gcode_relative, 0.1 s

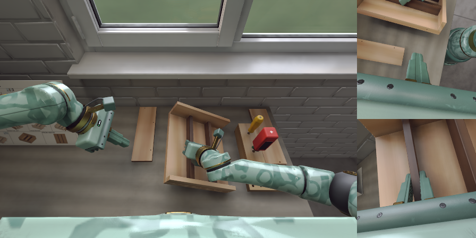R 401 -47 115, 67 31 -68, -2 -90 -43, 14. L 331 161 265, 0 -50 -87, -100 0 0, 0. Base. Head 0 55. Camera 109 0 704, 57 0 -82, 0 -100 0

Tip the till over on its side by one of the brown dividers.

T1 G91 G1 X0.4 Y-0.2 Z11.5 A4.5 B-0.4 C-1.3 S0.0
T2 G91 G1 X0.2 Y-0.1 Z-0.5
